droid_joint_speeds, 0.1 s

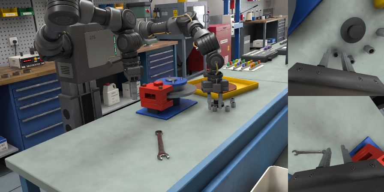R joints 117 23 -111 117 -70 18 130, 460 -160 142, -1 0 -100, -79 61 0, 32. L joints 99 9 -123 63 -65 22 96, 642 173 23, 0 0 -100, 76 65 0, 34. Torso joints 711. Base. Camera 1210 -950 459, -63 72 -29, 76 64 -7

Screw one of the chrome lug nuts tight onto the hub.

[0.00, 0.00, 0.00, 0.00, 0.00, 0.00, 0.00, 0.71, 0.00, 0.00, 0.00, 0.00, 0.00, 0.00, 0.00, 0.91, 0.000, 0.000, 0.000, 0.00]
